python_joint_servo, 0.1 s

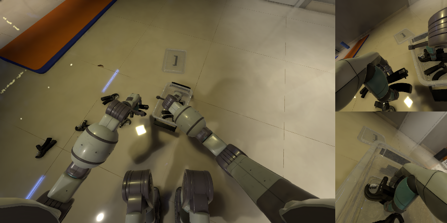R joints 60 13 -45 83 -19 -77 84, 739 -64 59, 1 0 -100, 81 -58 1, 56, tips 21 15 153, 30 90 154, 7 95 154. L joints 37 30 -20 124 4 -69 33, 620 197 228, 0 0 -100, -100 0 0, 52, tips 22 -16 153, 30 -88 154, 6 -88 154. Torso joints 15. Base. Head 0 69. Camera 322 0 917, 36 0 -93, 0 -100 0
right.servo_j([1.051, 0.227, -0.788, 1.452, -0.338, -1.337, 1.464])
right.gripper.move(0.056)
right.move_thumb(0.021, 0.015, 0.153)
right.move_index(0.030, 0.090, 0.154)
right.move_middle(0.007, 0.095, 0.154)
left.servo_j([0.640, 0.517, -0.341, 2.160, 0.071, -1.212, 0.583])
left.gripper.move(0.052)
left.move_thumb(0.022, -0.016, 0.153)
left.move_index(0.030, -0.088, 0.154)
left.move_middle(0.006, -0.088, 0.154)
torso.move(0.015)
base.move(0.000, 0.000, 0.000)
head.move(0.001, 1.199)

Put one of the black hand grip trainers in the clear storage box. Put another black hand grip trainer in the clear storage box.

right.servo_j([1.050, 0.230, -0.785, 1.471, -0.336, -1.352, 1.456])
right.gripper.move(0.063)
right.move_thumb(0.021, 0.011, 0.153)
right.move_index(0.030, 0.095, 0.154)
right.move_middle(0.007, 0.100, 0.154)
left.servo_j([0.640, 0.517, -0.341, 2.161, 0.071, -1.214, 0.583])
left.gripper.move(0.037)
left.move_thumb(0.024, -0.042, 0.149)
left.move_index(0.030, -0.071, 0.150)
left.move_middle(0.006, -0.079, 0.151)
head.move(0.004, 1.198)
